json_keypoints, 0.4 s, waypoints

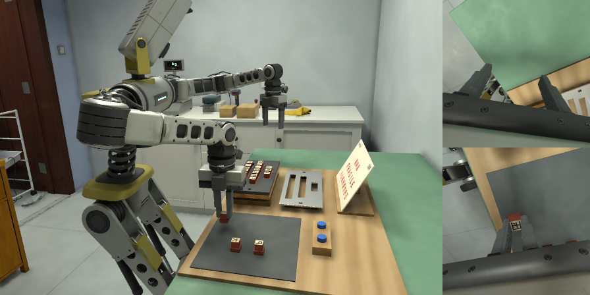R 353 -264 52, 0 0 -100, 100 -8 0, 16. L 456 323 153, 0 0 -100, 70 -71 0, 80. Base. Camera 505 -1027 448, -19 94 -28, 98 18 -5
{"right": {"points": [352.6, -263.5, 171.7, 335.0, -262.5, 51.6, 371.1, -265.5, 51.7]}, "left": {"points": [455.7, 323.1, 272.9, 490.7, 287.8, 152.7, 420.4, 358.9, 153.0]}, "base": [0.0, 0.0, 0.000]}

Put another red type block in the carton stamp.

{"right": {"points": [357.3, -223.0, 241.1, 343.7, -222.1, 121.1, 370.1, -224.2, 121.1]}, "left": {"points": [455.5, 323.1, 273.0, 490.5, 287.9, 152.9, 420.2, 359.0, 153.1]}}
